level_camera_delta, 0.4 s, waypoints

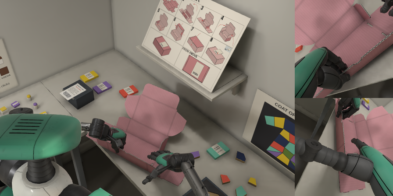R 69 1091 728, 4 100 -5, -48 6 88, 96, tips 122 1 31, 27 144 96, 4 153 102, -18 145 97, -40 123 85. L -123 1125 883, -5 100 -7, -63 -9 -77, 0, tips 16 -40 124, 21 -52 125, 3 -51 123, -12 -49 120, -28 -51 109. Base. Camera 1972, 0 68 74, 100 0 0

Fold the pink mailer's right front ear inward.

R540514448501463502500t500501500i500500499m500500500r500500500l500500499 L498514499499500502500t505459475i498522488m502508496r501504498l500500500 B500500500
